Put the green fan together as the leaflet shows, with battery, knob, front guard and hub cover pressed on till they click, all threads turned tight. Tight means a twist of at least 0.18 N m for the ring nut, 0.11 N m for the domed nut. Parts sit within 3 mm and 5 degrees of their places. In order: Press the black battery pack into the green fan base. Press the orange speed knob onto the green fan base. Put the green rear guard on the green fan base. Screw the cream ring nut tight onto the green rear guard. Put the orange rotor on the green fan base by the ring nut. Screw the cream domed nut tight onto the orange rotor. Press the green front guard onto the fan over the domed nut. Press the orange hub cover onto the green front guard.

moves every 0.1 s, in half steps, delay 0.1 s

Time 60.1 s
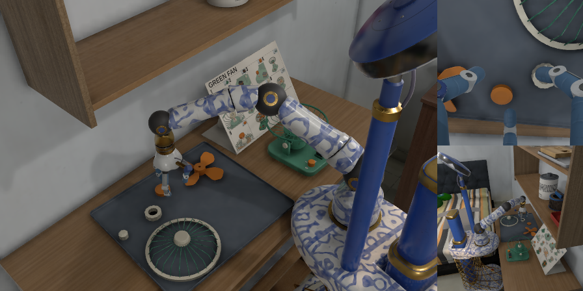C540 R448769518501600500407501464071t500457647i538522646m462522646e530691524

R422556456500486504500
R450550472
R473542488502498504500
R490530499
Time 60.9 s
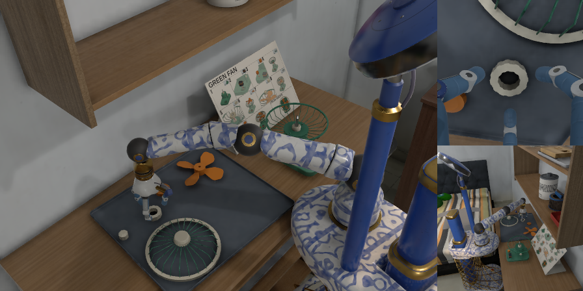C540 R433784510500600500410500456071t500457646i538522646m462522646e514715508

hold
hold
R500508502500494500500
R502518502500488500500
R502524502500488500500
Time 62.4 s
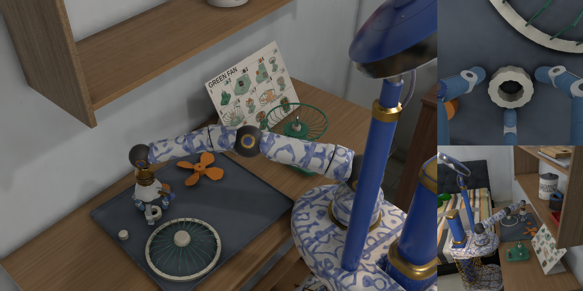C540 R433790511500600500415500448067t500459647i536521646m464521646e514717509

Rt500501500i499499500m501499500
Rt500503500i497498500m503498500
Rt500504499i496498499m504498499
Rt500508499i491495498m509495498
Rt500501500i499500500m501500500
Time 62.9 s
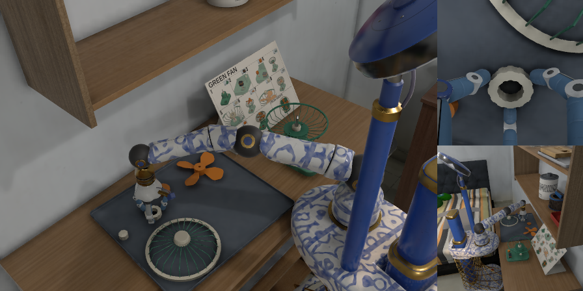C540 R433790511500600500415500448054t500465646i531517646m469517646e514717509

Rt500503499i496498499m504498499
Rt500507498i491495498m509495498
Rt500510497i488493496m512493496
Ri488493496
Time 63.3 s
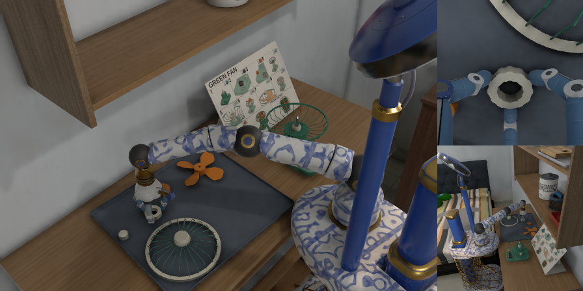C540 R433790511500600500415500448051t500466646i529517646m471517646e514717509

R500492500
R502478500
R515462509e514468525
R536446521500496498500
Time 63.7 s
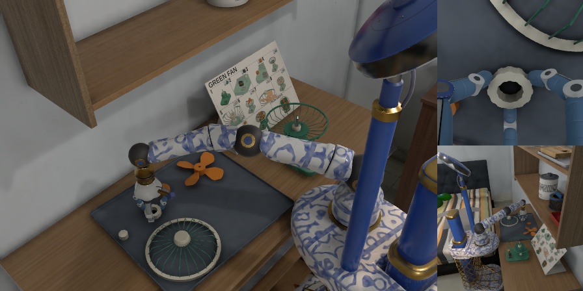C540 R433788510500600501415500448050t500467646i529516646m472516646e514716509

R561436537500490500500
R584434549498484500500
R601436558498480498500
R605440564500478498500e594416569
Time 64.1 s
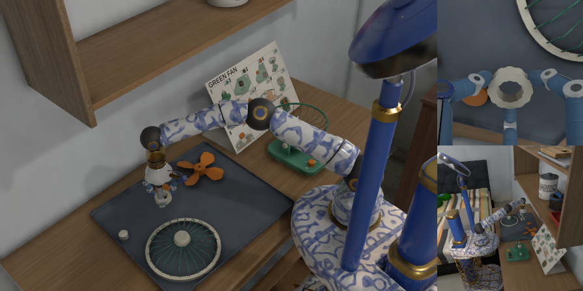C540 R445776517499600501418499442050t500467646i529516646m472516646e525698523

R607444562500476498500
R607448564498474496500
R607450564498474496500
R608454566498474498500
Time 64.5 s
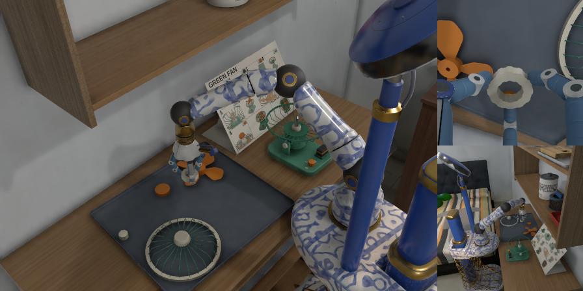C540 R468764530499600501430500429050t500467646i529516646m472516646e547681535

R612456565498472498500e606452522
R612458565498472496500e604460516
R610460565500474496500e603466508
R610462565500474498500
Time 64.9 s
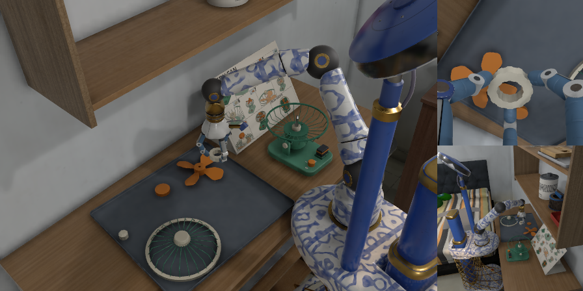C540 R491754544499600500446500416050t500467646i529516646m472516646e570670539

R612464565498472498500
R612466567498472498500
R612470567498474498500e594490491
R612472567500474498500e592498493
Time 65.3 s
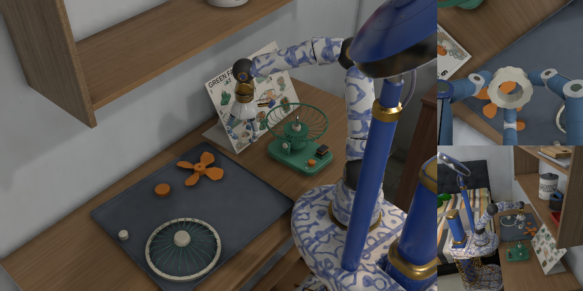C540 R515746558499600500464500407050t500467646i529516646m472516646e592664537

R612476567500474498500
R614482567498474498500
R612492567498476500500
R608504566500478500500
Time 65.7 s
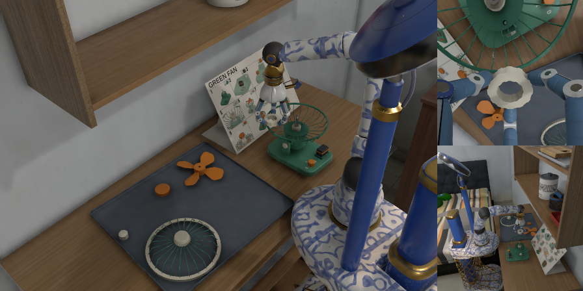C540 R540741572500600500482500402050t500467646i529516646m472516646e611664535

R589520553500484498500
R561538537500492498500
R534546521
R515544509502498500500
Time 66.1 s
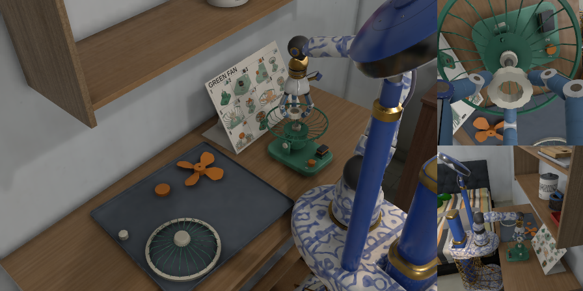C540 R559745583500600500494499400050t500467646i529516646m472516646e623669536

R502536502
R500524500
R500512500
R500504498
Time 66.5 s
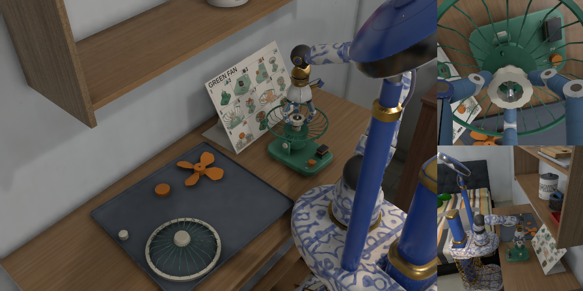C540 R561753584500600500495500400050t500467646i529516646m472516646e624671538

hold
hold
hold
R498510500
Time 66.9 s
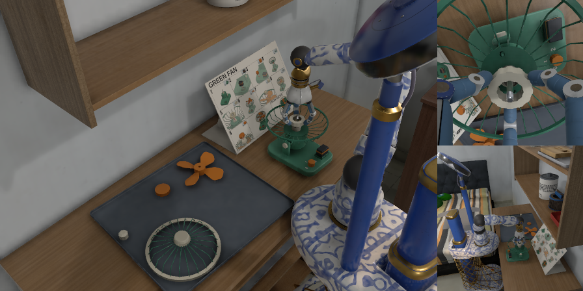C540 R561754584500600500495500400050t500467646i529516646m472516646e624671538

R498522500
R498524502e501514514
R500518500
R500514500
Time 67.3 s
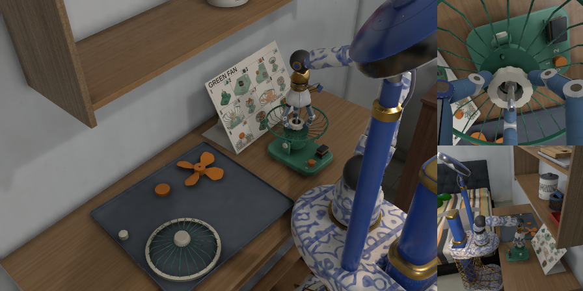C540 R561758584500600500495500400050t500467646i529516646m472516646e624672539

R500514500m510492497
hold
hold
hold
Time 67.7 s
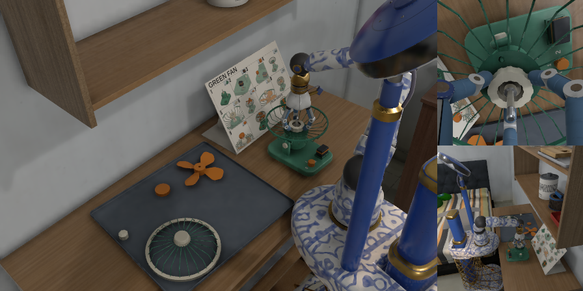C540 R561760584500600500495500400049t500467646i529516646m472516646e625673540

R498502500500528500500
R498502500500560500500
R498502500500586498500
R500502500500602498500
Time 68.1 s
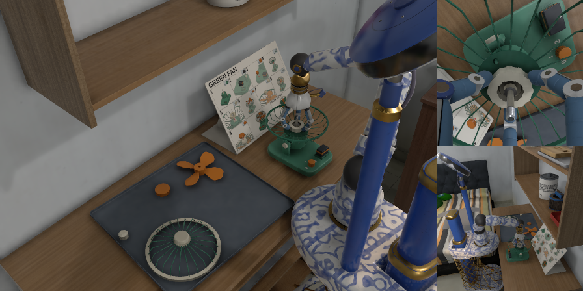C540 R561760584500600500466500406049t500467646i529516646m472516646e623671539

R500502500500610500500e466470479
R500502502500614500500
R500500502500614498500i487495496
R500500500500612498500e462478479
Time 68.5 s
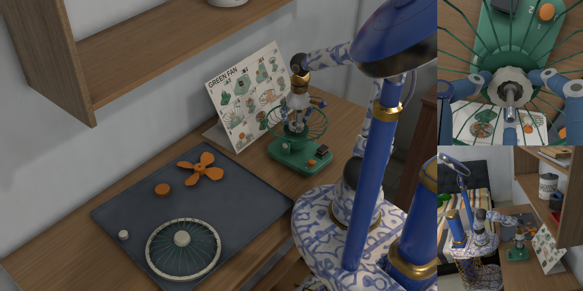C540 R561760584500600500408500460049t500467646i529516646m472516646e615664534

R500500500500612500500
R500500502500612500500
R500500502500612498500
R500500502502610498500e473488486
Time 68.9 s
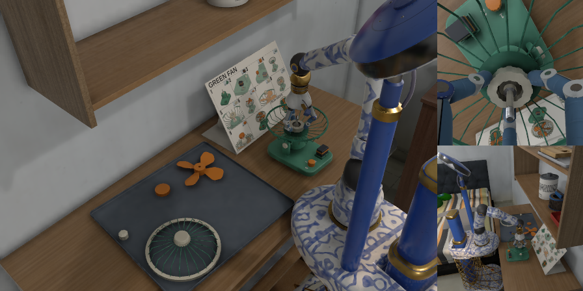C540 R561760584500600500409500542049t500467646i529516646m472515646e607660529

R500500502502610500500
R500500502500612500500
R500500502500612500500i488495496m510494496
R500500502500612500500
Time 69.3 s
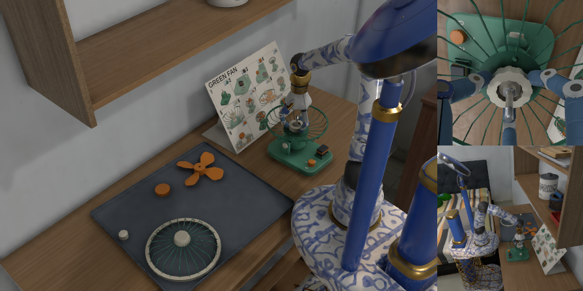C540 R561761584500600500470500595049t500466646i528516646m471515646e601657526

R500500500500610500500
R500500500500610498500e483496493
R500500500500612498500
R500500500502612500500
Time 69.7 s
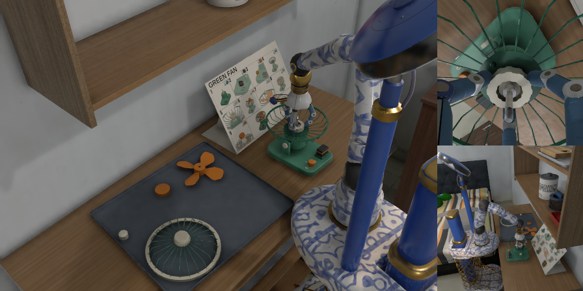C540 R561761584500600500550500587050t500467646i528516646m471515646e596656524

R500498500502610500500
R500498500500610498500i490494497m512495497
R500500502500612498500
R500498500500612500500e490498497
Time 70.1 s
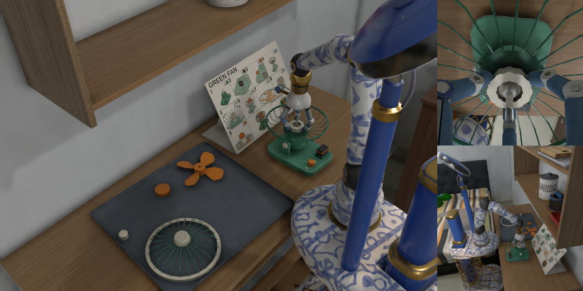C540 R561761584500600500598500521050t500467646i528516646m471516646e592655522

R500498500500612500500
R500500502500608498500
R498498502502592498500
R500498500502572500500
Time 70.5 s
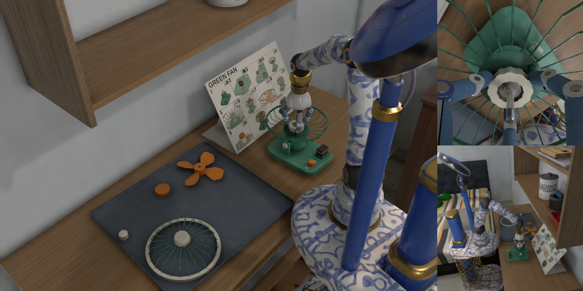C540 R561761584500600500583500444050t500468646i528517646m471517646e589654521

R500500500500540500500t500507498i489493496m512492496
R500500502500514500500
hold
hold
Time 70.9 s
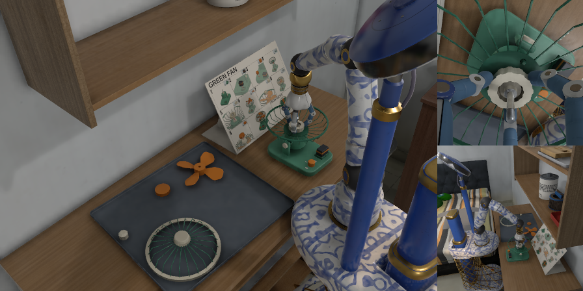C540 R561761584500600500565500424049t500468646i528517646m471517646e588654520

R500498500500496500500t500506498i491495497m509494497
R500498500500492500500t500502499i497498499m503498499
R500500502500486500500t500499500i501500500m500501500
R500500502500480500500t500499500i501500500m499501500
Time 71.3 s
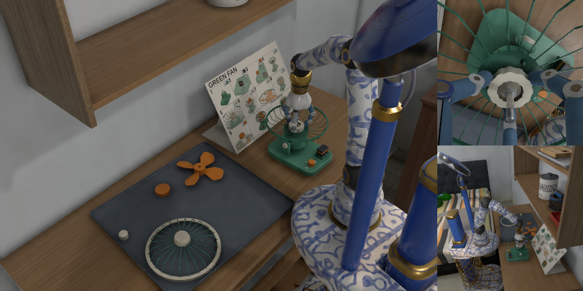C540 R561761584500600500568500427051t500467646i529517646m470517646e588654520

R500500500500462500500t500498500i502501500m499501500
R500500500500440500500t500497500i502501500m499501500
R500500500500416500500t500495500i505502500m496503500e517502507
R500498500500398500500m496503500
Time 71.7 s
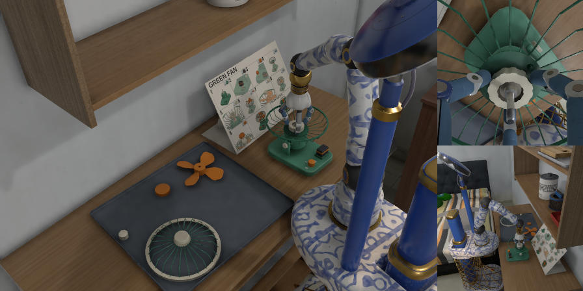C540 R561761584500600500589500455056t500464646i531519646m468518647e588654521

R502498500500390502500t500497500
R500500500498388502500
R500500500498388500500t500499501
R500500500500388500500
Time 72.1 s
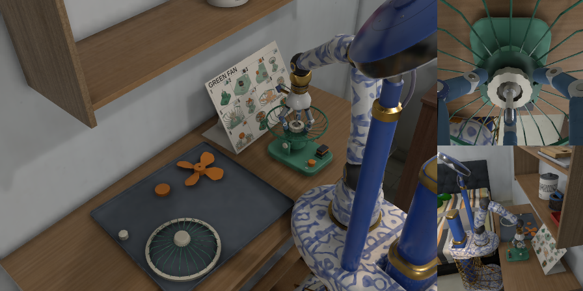C540 R561761584500600500594500535064t500461646i535520646m465520647e592655522

R500500500500390500500e521504508
R502500500500390500500
R502500502498388502500
R498498500498388502500
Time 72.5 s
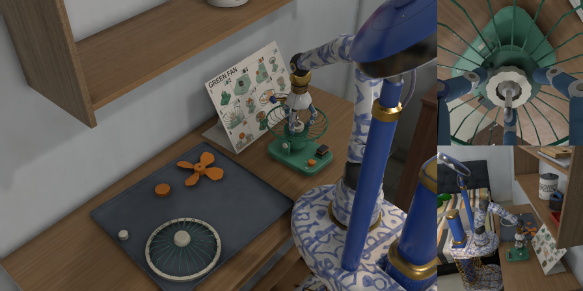C540 R561761584500600500537500593064t500460647i535520646m465521647e596656524

R498500500500388500500e523506510
R500500498500388500500
R500500498498390502500
R500500500498390502500e529512514
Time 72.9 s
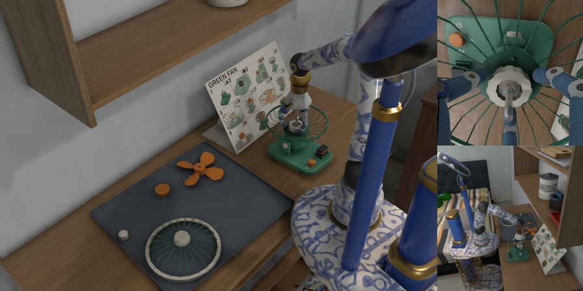C540 R561760584500600500456500590064t500460647i535520646m465521647e600657526

R500500502500388500500
R500500500500388500500
R500498498500388500500e534514519
R500500500498390500500
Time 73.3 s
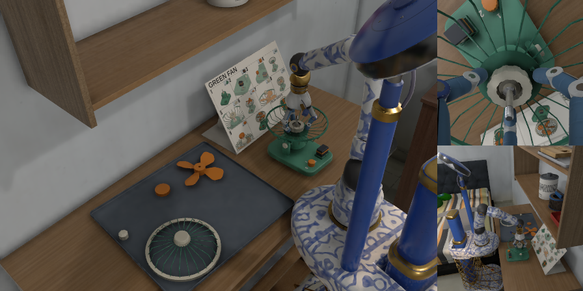C540 R561760584500600500404500527064t500460647i535520646m465521647e606659529

R500500500498390502500
R498500500500392502500
R502500498500406500500e533524517
R500500500500428500500
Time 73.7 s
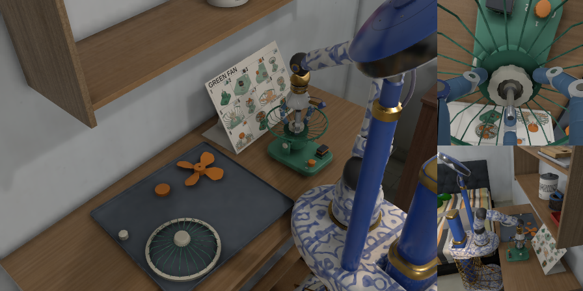C540 R561760584500600500414500449064t500460647i535520646m465521647e614663533

R500500500500460500500
hold
hold
hold
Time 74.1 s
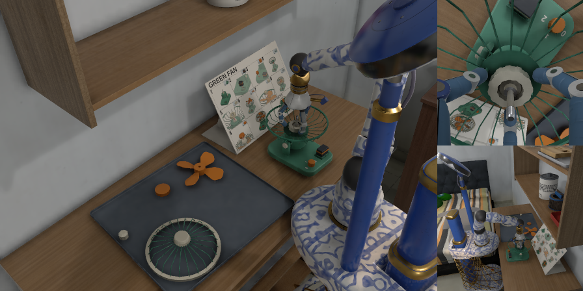C540 R561760584500600500429500429064t500460647i535520646m465521647e617666535

Rt500503500i498499500m502499500
Rt500506500i496498500m504497500
hold
Rt500504500i496498500m504497500
Ri499499500m501499500
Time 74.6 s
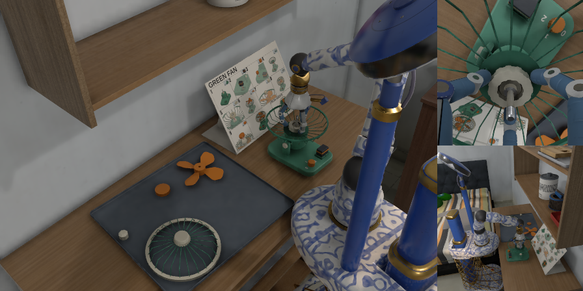C540 R561760584500600500429500429056t500465647i531518646m468518647e617666535

Rt500505499i495497499m505497499
R500500500500504500500t500509497i491495497m509495497
R500500500500526500500t500511496i488493496m512493496
R500498500500552500500t500510497
R500498500500578500500t500511497i488493497m511494497
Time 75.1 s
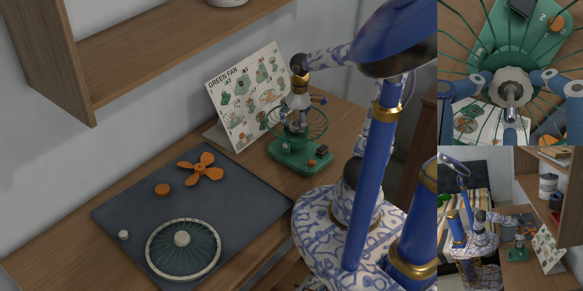C540 R561760584500600500424500435050t500468646i529517646m472516646e617666535

R500498500500596500500
R498498500500604498500e468480482
R498498500500604498500i488493496
R500498500502604500500t500509498i490495497m508495498
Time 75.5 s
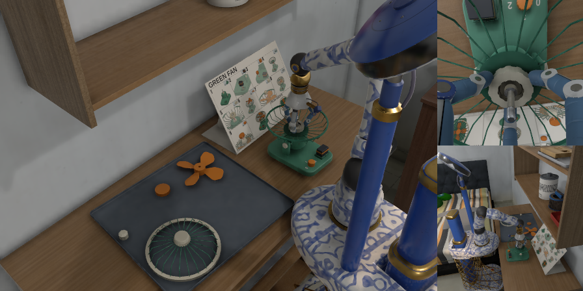C540 R561760584500600500400500496049t500468646i529516646m472516646e610661531

R500498500502604500500t500508498i491496498m506496498
R498498500500604498500t500506498i493497498m504497498
R498498500500604498500t500505499i495498499m503498499e477492490
R498498500502604500500t500504499i497498499m502499499
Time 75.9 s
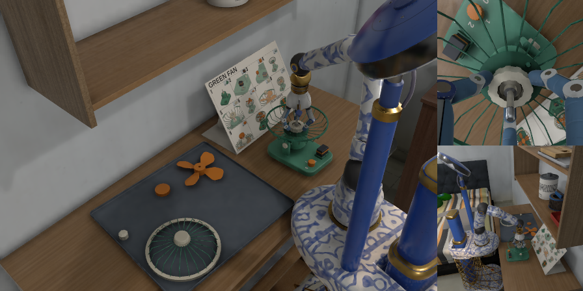C540 R561760584500600500426500568050t500467647i529517646m471516646e603658527

R500498500502604500500t500506498i496498499m504498499
R500498502500604500500t500507498i495497499m505498499
R500498502500604498500i494497498m506497498
R500498502500606498500t500509498i493496498m508496498
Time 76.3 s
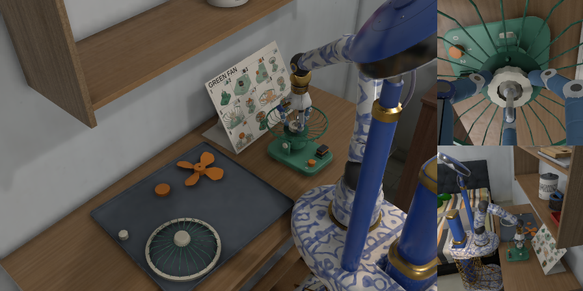C540 R561761584500600500495500600050t500467647i529517646m471516646e598656525

R498498502500606500500e485496493
R500498502502604500500t500508498m507496498
R500498502502604498500t500507498i495496498m506497498
R500498502500604498500t500505498i497498499m504498499
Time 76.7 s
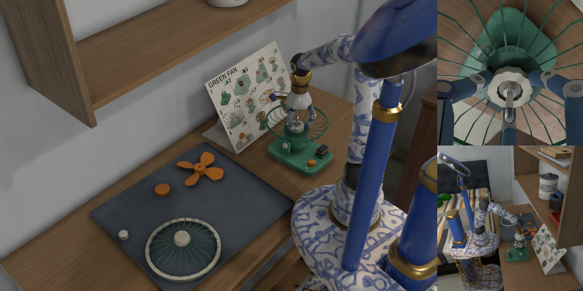C540 R561761584500600500568500574050t500467647i528517646m471516646e594655523

R500498502500604500500i498498499m503499499
R500498500500604500500t500503499i499498500e492498495
R500498500500604498500t500505499i497497499m506497499
R500498502500604498500t500508498i492494498m510493497
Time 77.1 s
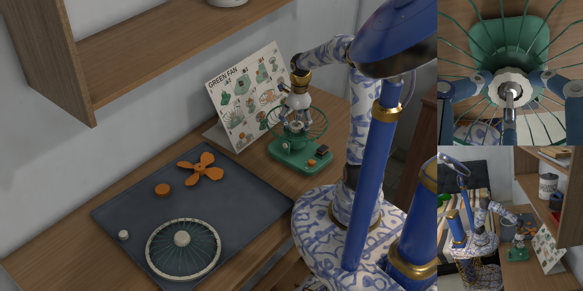C540 R561761584500600500600500505051t500468646i529517646m470517646e591655522

R500498500502602498500t500510497i489493496m512492496
R500498500502588500500t500508498i491494497m510493497
R500498500500566500500t500506499i494496498m506494498
R500498500500538500500t500504499i495498499m504495499
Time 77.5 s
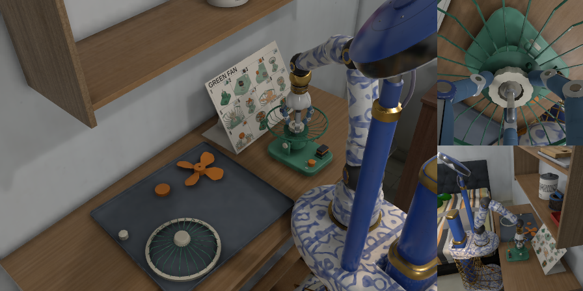C540 R561761584500600500577500437049t500468646i529516646m471517646e588654520

Rt500503499i496499499m503496499
Ri498499499m502497499
Rt500502499
Ri499499499m501498499
R500498500500496500500t500501500i499500500m501499500
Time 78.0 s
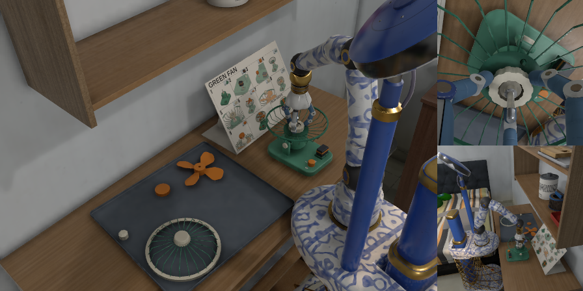C540 R561761584500600500566500425051t500468647i529517646m470517647e587654520

R500498500500494500500t500499500i500500501m500500501
R500500500500488500500i501500500m499501500
R500500500500480500500t500498500i502500500m499501500
R500500500500464500500t500497500i502501500m498501500
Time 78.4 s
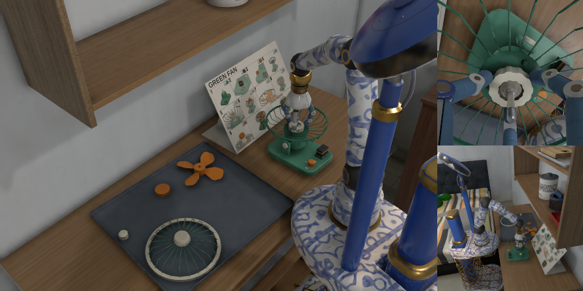C540 R561760584500600500569500428053t500467647i530518647m469518647e588654520

R500500500500444500500t500493500i505503500m495503500
R500500500500422500500e515502507
R500500500498406500500i503502500m497502500
R502498500498398500500
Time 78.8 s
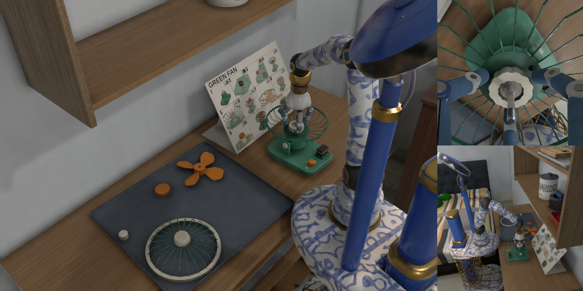C540 R561761584500600501592500462063t500461647i534520647m465520647e589655521

R500498500500396502500
R500500498500396502500
R500500500500396500500e519502509
R500500500500396500500
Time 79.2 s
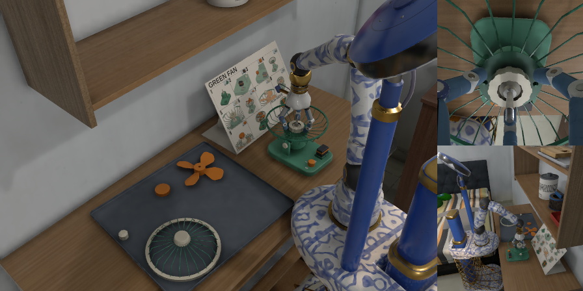C540 R561760584500600500593500537065t500459647i535521647m464520647e592655522

R502500500498396502500
R500500500498396502500
R500500500500396500500
R500500500500396500500e521506508
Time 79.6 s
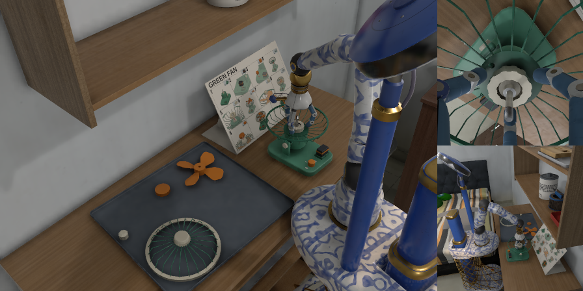C540 R561760584500600500540500592065t500459647i535521647m464521647e596656524

R500500500500396500500
R500498500500396502500
R500498500498396502500
R500500500498396500500e529510516
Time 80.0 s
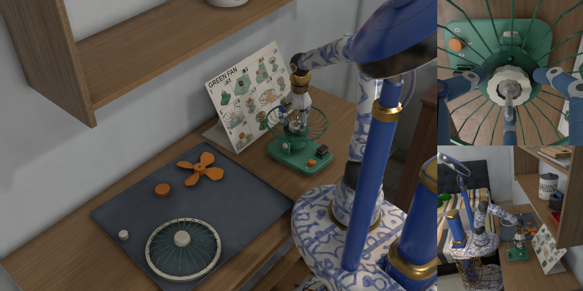C540 R561760584500600501464499593065t500459647i535521647m464521647e600657525

R500502500500396500500
R500500500500396500500
R500500500500396500500e532514518
R500500500498396500500
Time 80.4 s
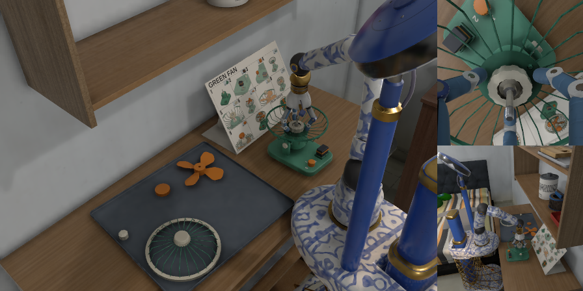C540 R561760584500600500409500540065t500459647i535521647m464521647e606659528

R500500500498396502500
R500500498500396502500
R500500498500398500500e536524519
R500500500500414500500
